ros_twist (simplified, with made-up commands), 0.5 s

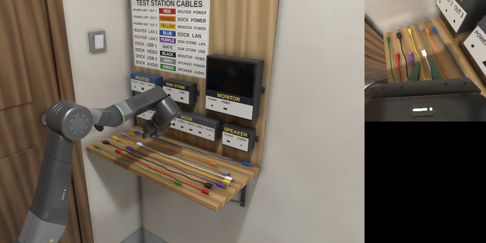R 652 98 877, 18 69 -70, 97 -25 1, 25. Base. Camera -201 -777 1426, 72 58 -37, 63 -78 0

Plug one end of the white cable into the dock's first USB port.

twist: {linear: {x: 0.020, y: 0.084, z: -0.065}, angular: {x: 0.00, y: 0.00, z: 0.22}}
gripper: {position: 0.025}
cmd_vel: {linear: {x: 0.000, y: 0.000}, angular: {z: 0.000}}
